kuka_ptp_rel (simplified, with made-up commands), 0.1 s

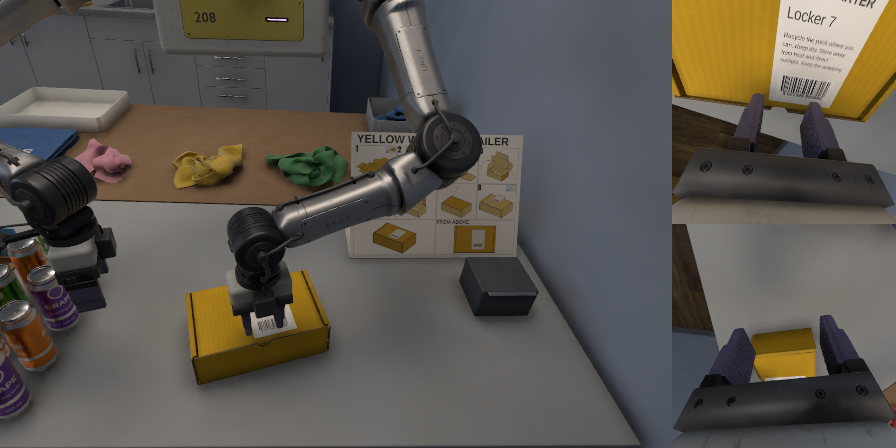R joints 42 53 -75 115 54 -81 -42, 388 -247 179, 0 0 -100, -97 -23 0, 70. L joints 50 17 -90 89 52 -79 88, 421 14 110, -1 1 -100, -21 98 1, 41. Torso joints 546. Base. Camera 907 42 664, -80 14 -59, 14 99 6

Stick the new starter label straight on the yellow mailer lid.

L: PTP_REL {A1 -0.71, A2 1.13, A3 0.02, A4 0.83, A5 0.16, A6 0.54, A7 -0.15}
L: GRIP(32.0)
